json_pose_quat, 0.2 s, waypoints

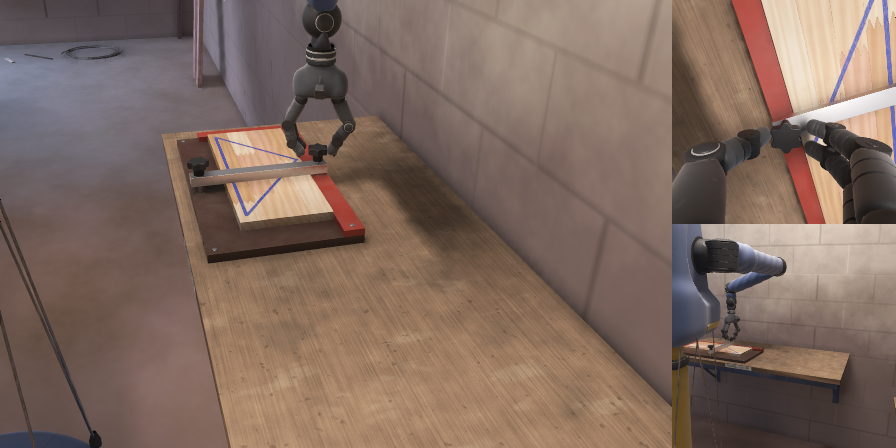R 776 16 915, -1 1 -100, -87 49 1, 44, tips 0 -28 176, 15 38 178, -15 39 177. Base. Camera 203 -1236 1475, 39 79 -48, 90 -43 2
{"arm": {"position": [0.776, 0.016, 0.915], "rotation": [0.002, 0.506, -0.863, -0.007], "gripper": 0.044, "thumb": [0.000, -0.028, 0.176], "index": [0.015, 0.038, 0.178], "middle": [-0.015, 0.039, 0.177]}, "base": [0.000, 0.000, 0.000]}

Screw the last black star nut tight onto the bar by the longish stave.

{"arm": {"position": [0.749, -0.002, 0.915], "rotation": [0.001, 0.511, -0.859, -0.005], "gripper": 0.043, "thumb": [0.000, -0.027, 0.176], "middle": [-0.015, 0.038, 0.177]}}
